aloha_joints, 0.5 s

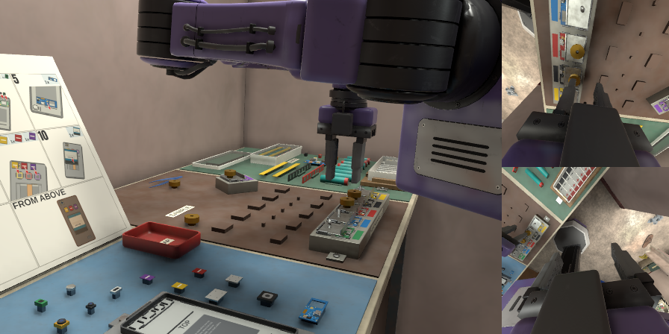R joints 150 68 69 122 1 -139 109, 337 -258 307, 0 0 -100, 0 -100 0, 94. L joints 94 31 86 121 -55 -105 -113, 360 33 72, 0 -1 -100, 83 56 0, 36. Torso joints 689. Base. Camera -241 587 252, 84 -50 -21, -50 -86 3
[1.638, 0.538, 1.509, 2.120, -0.962, -1.828, -1.967, 0.39, 2.625, 1.185, 1.208, 2.133, 0.016, -2.420, 1.908, 1.00, 0.689, 0.000, 0.000, 0.000]

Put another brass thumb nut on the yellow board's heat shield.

[1.715, 0.711, 1.422, 1.880, -0.926, -1.786, -1.606, 0.39, 2.633, 1.179, 1.206, 2.123, 0.029, -2.429, 1.912, 1.00, 0.686, 0.000, 0.000, 0.000]
